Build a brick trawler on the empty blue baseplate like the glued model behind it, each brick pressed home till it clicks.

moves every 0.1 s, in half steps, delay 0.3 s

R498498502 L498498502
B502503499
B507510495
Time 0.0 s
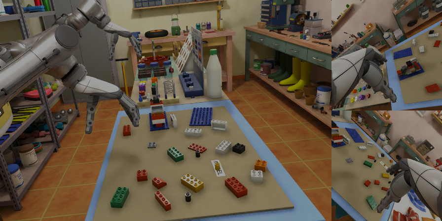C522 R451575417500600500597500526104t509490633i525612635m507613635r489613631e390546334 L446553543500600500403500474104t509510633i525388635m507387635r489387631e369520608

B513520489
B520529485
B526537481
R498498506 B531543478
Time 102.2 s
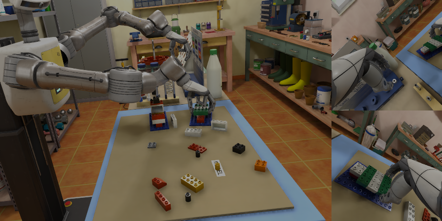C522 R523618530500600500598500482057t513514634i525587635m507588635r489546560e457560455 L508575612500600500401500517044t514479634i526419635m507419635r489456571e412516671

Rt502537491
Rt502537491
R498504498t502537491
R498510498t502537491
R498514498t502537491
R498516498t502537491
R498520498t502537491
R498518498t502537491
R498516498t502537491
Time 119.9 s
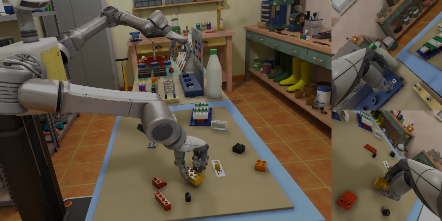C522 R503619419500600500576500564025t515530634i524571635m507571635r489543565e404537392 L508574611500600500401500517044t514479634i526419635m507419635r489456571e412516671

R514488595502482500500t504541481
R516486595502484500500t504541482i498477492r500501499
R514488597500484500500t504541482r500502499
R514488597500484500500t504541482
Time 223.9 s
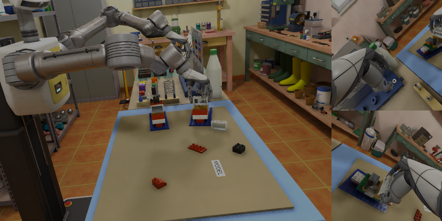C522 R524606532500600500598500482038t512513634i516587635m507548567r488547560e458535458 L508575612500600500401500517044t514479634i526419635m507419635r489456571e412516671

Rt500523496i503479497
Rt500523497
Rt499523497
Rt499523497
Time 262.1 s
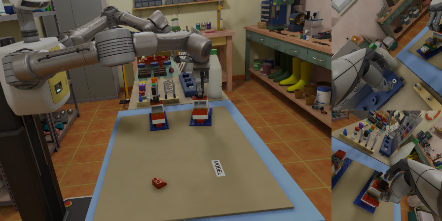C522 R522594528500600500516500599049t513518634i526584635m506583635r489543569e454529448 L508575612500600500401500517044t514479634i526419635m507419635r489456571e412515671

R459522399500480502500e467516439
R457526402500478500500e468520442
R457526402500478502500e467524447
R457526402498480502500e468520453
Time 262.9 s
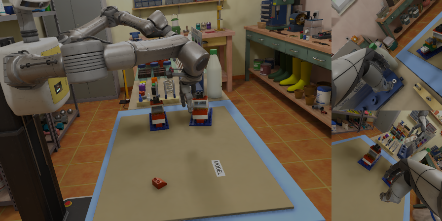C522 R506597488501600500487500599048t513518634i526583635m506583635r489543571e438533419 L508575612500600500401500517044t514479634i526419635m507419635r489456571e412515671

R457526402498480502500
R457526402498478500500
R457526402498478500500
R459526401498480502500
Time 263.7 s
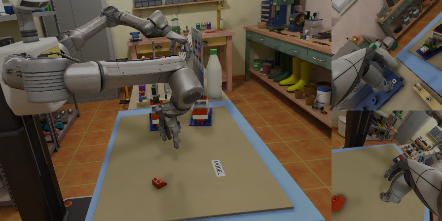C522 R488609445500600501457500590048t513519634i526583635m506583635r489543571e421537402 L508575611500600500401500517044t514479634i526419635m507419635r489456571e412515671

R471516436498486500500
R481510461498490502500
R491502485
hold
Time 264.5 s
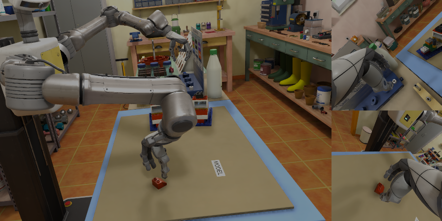C522 R478616419500600500440499580048t513519634i526583635m506583635r489543571e414539397 L508575611500600500401500517044t514479634i526419635m507419635r489456571e412516671

hold
R499498504
hold
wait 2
R498512502
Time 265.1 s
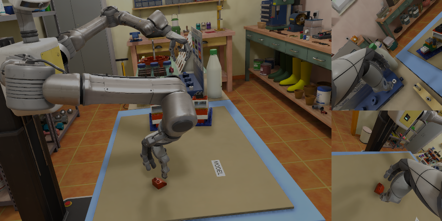C522 R478616419499600500440500580048t513519634i526583635m506583635r489543571e414539397 L508575611500600500401500517044t514479634i526419635m507419635r489456571e412516671

R500524502
R500528502
R498528500
R496526501
R496522503
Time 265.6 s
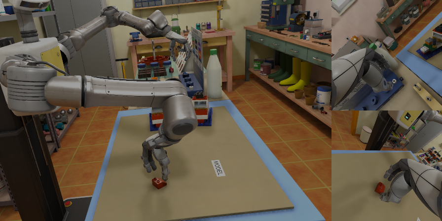C522 R478619420499600500440500580048t513519634i526583635m506583635r489543571e415540398 L508575611500600500401500517044t514479634i526419635m507419635r489456571e412516671

R498512502500500498500
hold
hold
hold
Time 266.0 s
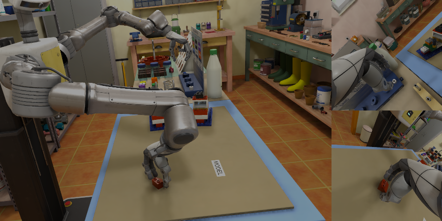C522 R478625420499600500440500580048t513519634i526583635m506583635r489543571e416543398 L508575611500600500401500517044t514479634i526419635m507419635r489456571e412516671

Rt500503500i500497500m500496500
R498500500t501506500i500493500m500493500
Rt501509500i500490500m500490500
Rt502510500i500489500m500490500
Rt502509501i500490500
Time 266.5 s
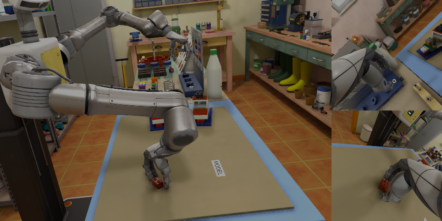C522 R478625420500600500440500580047t513519634i526582635m506582635r489543571e416544398 L508575611500600500401500517044t514479634i526419635m507419635r489456571e412516671

Rt500500501i499500500m500499500
Rt501514496i498493498m500493497r500500499
R498496502t503531488i497485495m500485493r500500497
R499480506t505542481i497479492m499479490
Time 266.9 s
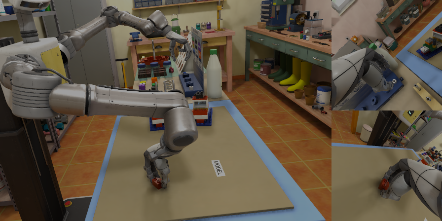C522 R478626420500600500440500580028t515527634i526572636m506572636r489543571e416544398 L508575611500600500401500517044t514479634i526419635m507419635r489456571e412516671

R502462514500504500500t504540482i498479492r500500497
R508456535500518500500t505541481i498476491m499477489r500500497
R518458560500532500500t505541481r500500497e503478504
R527464575500540500500t504541481r500500497e509480507
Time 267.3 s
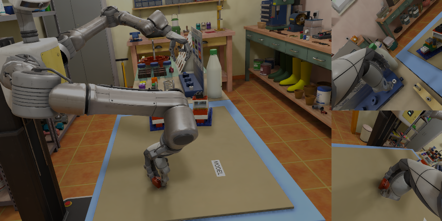C522 R478625420500600500440500580026t515529634i525571636m507571635r489543569e416543398 L508575611500600500401500517044t514479634i526419635m507419635r489456571e412516671

R528470584502544500500t504541482m499477490r500501497e509482507
R529472588502544500500t504540482r500501497e509488507
R529472588502544500500t504539482i495478492m498478490e507488507
R529472588502546498500t504538484i495480493m497479491r500501498
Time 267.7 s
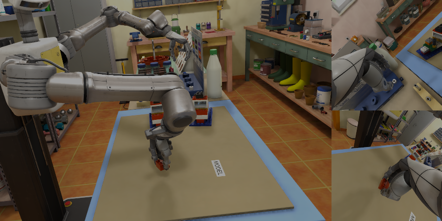C522 R482616431500600499458501591025t515530634i527571635m507571635r489544565e415538398 L508574611500600500401500517044t514479634i526419635m507419635r489456571e412516671

R529470590502546498500t504537484i496480493
R529470590502546498500t504536485m498480491r500501499
R531474588502546498500t504536485r500502499
R531472588502544498500t504536485e528478524
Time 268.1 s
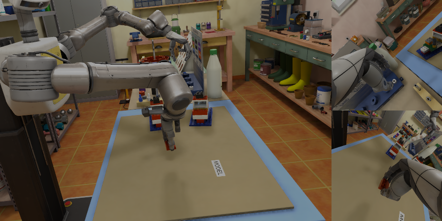C522 R489610450499600499491501600025t515529634i525571635m508571635r489545562e416535399 L508575611500600500401500517044t514479634i526419635m507419635r489456571e412515671

R529472590502544498500t504536485i497480493e531470529
R529472590500546498500t504536485
R529472590500546498500t504536485
R529472590502544498500t504536485
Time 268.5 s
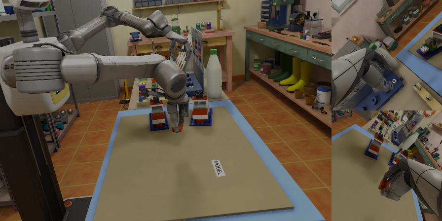C522 R496604470499600499526501597025t515529634i526571635m507571635r489547560e420530403 L508575611500600500401500517044t514479634i526419635m507419635r489456571e412515671

R529472590502544498500t504537485
R529472590502544498500t504537485
R529472590502546498500t504537485
R529472588502546498500t504536485
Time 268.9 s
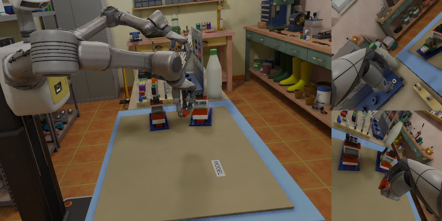C522 R503599487499600499553501585025t515529634i525571635m507571635r489547560e428524411 L508575612500600500401500517044t514479634i526419635m507419635r489456571e412516671

R531472588500544498500t503536485i498480493e557500576
R531474590500544498500t503536485e557496588
R531478590500546498500t503537484e554498594
R531486590500546498500t503537484e555504608
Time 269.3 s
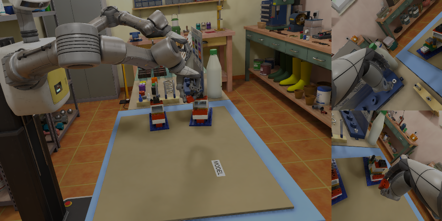C522 R510593509499600500581501558025t515529634i525571635m507571635r489547560e439523423 L508575612500600500401500517044t514479634i526419635m507419635r489456571e412516671

R531496590500546498500t503537485e550508615
R529508588499546496500t503536485e544518620
R528522584500544498500t503536485e537522624
R528536581500542498500t503536485
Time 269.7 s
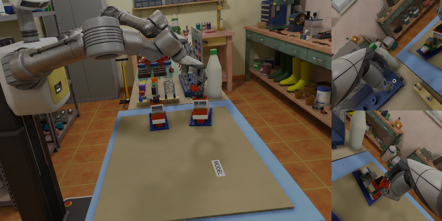C522 R518589528499600500596501527025t515529634i526571635m507571635r489547560e451522443 L508575612500600500401500517044t514479634i526419635m507419635r489456571e412515671

R524550573498538498500t503536485
R516568548498526498500t503536485
R506576521500514498500t503536485
R501566504t503536485
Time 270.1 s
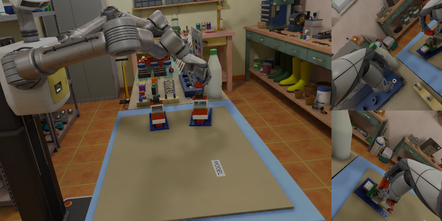C522 R525593547499600501600501494025t515529634i526571635m507571635r489547560e458526469 L508575612500600500401500517044t514479634i526419635m507419635r489456571e412515671

R500548498t503536485m499481492e502532512
R498524498t503536485
Rt503536485
Rt503536485
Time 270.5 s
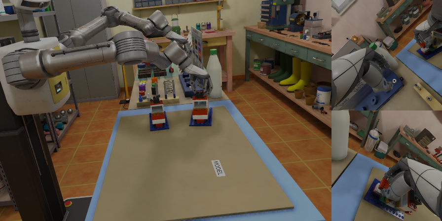C522 R527608554499600500598501481025t515529634i526571635m507571635r489547560e461537481 L508575612500600500401500517044t514479634i526419635m507419635r489456571e412515671

R497500496t503536485
Rt503536485
Rt503536485
Rt503536485
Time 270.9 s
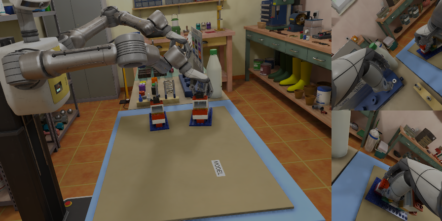C522 R527611555500600500598500481025t515529634i526571635m507571635r489547560e461538481 L508575612500600500401500517044t514479634i526419635m507419635r489456571e412515671

Rt503536485
Rt503536485
Rt503536485
R497498496t503536485
R497496494t503536485
Rt503536485
Rt503536485
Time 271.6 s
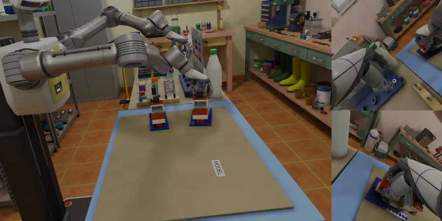C522 R527612554500600500598500481025t515529634i526571635m507571635r489547560e461538481 L508575612500600500401500517044t514479634i526419635m507419635r489456571e412515671

Rt503536485
Rt503536485
R499502496t503536485
R501506494t503536485
R501510494t503536485
R499510496t503536485
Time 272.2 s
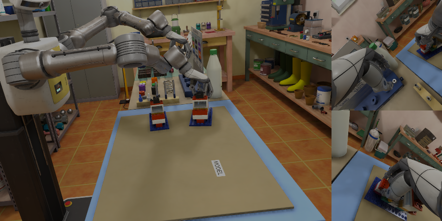C522 R527611554500600500598500481025t515529634i526571635m507571635r489547560e461538481 L508575612500600500401500517044t514479634i526419635m507419635r489456571e412515671

R498506498t503536485
R498502498t503536485
Rt503536485
Rt502536485
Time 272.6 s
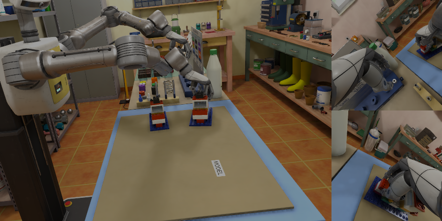C522 R528614553499600500598501481025t515529634i526571635m507571635r489547560e461540481 L508575612500600500401500517044t514479634i526419635m507419635r489456571e412515671

Rt502536485
Rt502536485
Rt502536485
R498504498t502537485
R498510498t502537485
R498514498t502537485
R498518498t502536485
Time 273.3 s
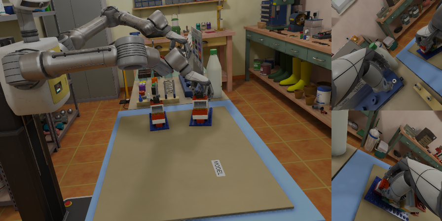C522 R528614553500600500598500481025t515529634i526571635m507571635r489547560e461540481 L508575612500600500401500517044t514479634i526419635m507419635r489456571e412515671

R498520498t502537485
R498518498t503537484m499481492
Rt503540483i497479493m499480491
Rt505541482i497478492m499479490
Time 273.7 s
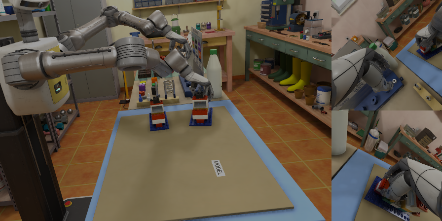C522 R528615553500600500598500481025t515529634i526570635m507570635r489547560e461541481 L508575612500600500401500517044t514479634i526419635m507419635r489456571e412515671

R498514498t505542481m499478490
R498508498t505542481
R498504498500500500500t505542481i496478492
Rt505542481
Rt505542481
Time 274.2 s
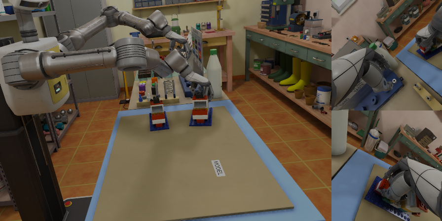C522 R528615553500600500598500481025t515529634i526570635m505570635r489547560e461541481 L508575612500600500401500517044t514479634i526419635m507419635r489456571e412516671

Rt505542481
Rt505542481
R497504496t502522493i499489497m501489496
R497502496t500499500i500499500m500499500
R497500496i500501500m499500500
Rm499501500
Rt500501500i500501500
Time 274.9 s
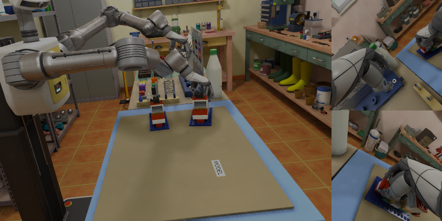C522 R528615554500600500598500482025t515529634i525570635m505570635r489547560e461541481 L508575612500600500401500517044t514479634i526419635m507419635r489456571e412515671

R495500497t500500499i500501500m500501500
Rt499496500i500505500m500505500
Rt499493500i500509500m501509500r500498505
R498488498t499491501i500512500m502512500
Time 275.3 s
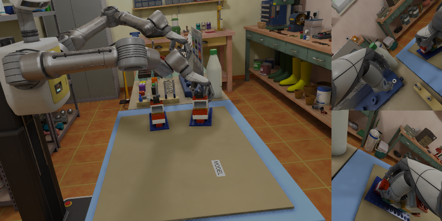C522 R528615554500600500598500482030t515526634i525572635m505572635r489547560e461541481 L508575612500600500401500517044t514479634i526419635m507419635r489456571e412515671

R498468498t499491500i500511500m502512500r500499506
R497444494t499491500i500510500m501510500r500499506e498464500
R494420489t498490500i500510500m500510500r500499505
R487412472t498490500i500510500m500510500r500498504
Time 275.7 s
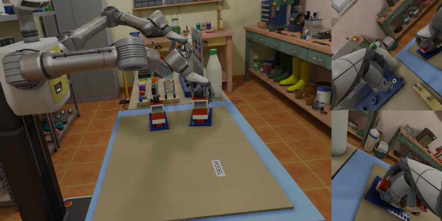C522 R528614553500600500598500481045t514520634i525581636m506581636r489545564e461541480 L508575612500600500401500517044t514479634i526419635m507419635r489456571e412515671

R481420446t498489500i500511500m500511500r500499502
R479426433t498489500i500511500m500511500e485450436
R476430429t498489500i500511500m500511500e481450434
R478438439t498490499m500511500
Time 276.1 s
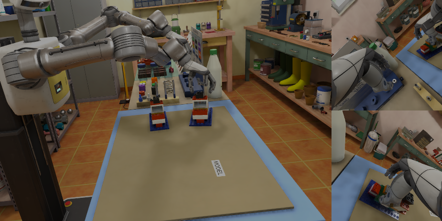C522 R527599551500600500598500481070t512508634i525594636m507594636r489544570e460530476 L508575612500600500401500517044t514479634i526419635m507419635r489456571e412515671

R482454454t499493499i500507499
R489472471i500504499
R496488487
hold
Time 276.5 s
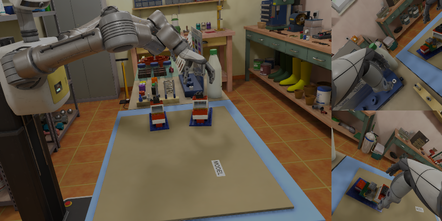C522 R523586538501600500598499481096t510495634i525608636m507607636r489543571e456520461 L508575612500600500401500517044t514479634i526419635m507419635r489456571e412515671

hold
hold
hold
hold
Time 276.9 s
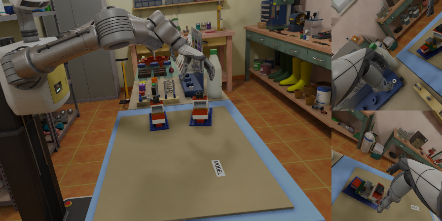C522 R521581533500600500598500481104t509490633i525612635m507612636r489543571e454518458 L508575612500600500401500517044t514479634i526419635m507419635r489456571e412515671

hold
hold
hold
hold
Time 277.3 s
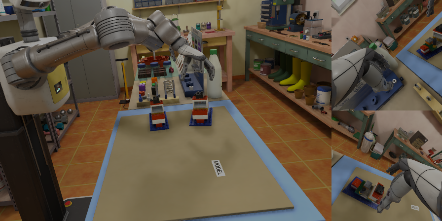C522 R521581533500600500598500481104t509490633i525613635m507612636r489543571e454518458 L508575612500600500401500517044t514479634i526419635m507419635r489456571e412515671

hold
hold
hold
hold
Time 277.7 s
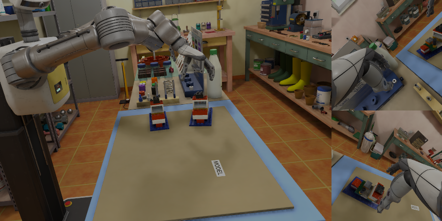C522 R521581533500600500598500481104t509490633i525613635m507612636r489543571e454518458 L508575612500600500401500517044t514479634i526419635m507419635r489456571e412515671

done
